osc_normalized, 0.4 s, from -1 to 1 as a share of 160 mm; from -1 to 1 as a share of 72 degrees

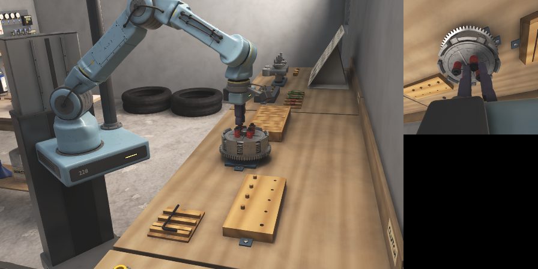R 574 292 113, 0 0 -100, -35 94 0, 14. Base. Camera 1305 -438 460, -73 59 -35, 64 77 -5

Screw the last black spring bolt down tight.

[0.024, 0.022, 0.003, 0.000, 0.000, 0.666, 0.62, 0.000, 0.000, 0.000]
